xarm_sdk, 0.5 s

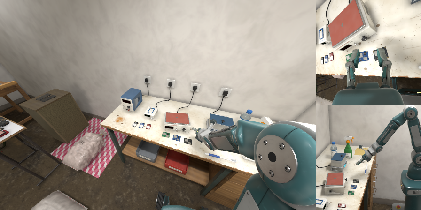R 499 52 948, 73 23 -65, -14 -87 -46, 34. Camera 24 178 1495, 76 21 -62, 26 -96 0
arm.set_servo_cartesian([498.6, 52.2, 947.5, -144.3, -37.3, -32.6])
arm.set_gripper_position(411)

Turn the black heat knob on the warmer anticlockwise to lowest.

arm.set_servo_cartesian([519.0, 80.1, 890.8, -116.3, -23.3, -35.5])
